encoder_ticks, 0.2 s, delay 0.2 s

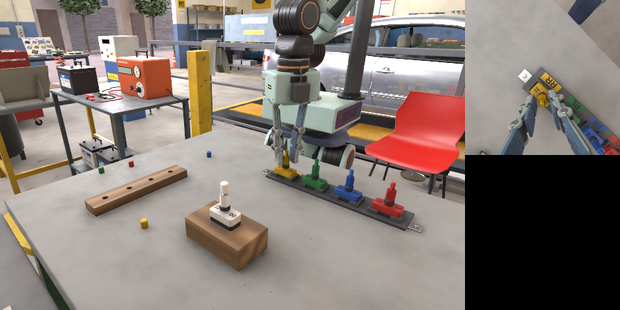R joints -82 39 -69 119 46 55 110, 393 190 944, 0 0 -100, -84 54 0, 24. Torso joints 358. Base. Camera 917 512 1201, -67 -63 -39, -68 73 -1
1116,2492,1263,3402,2571,2675,3299,24,358,0,0,2048

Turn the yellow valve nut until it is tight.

1166,2428,1349,3401,2487,2626,2952,24,358,0,0,2048
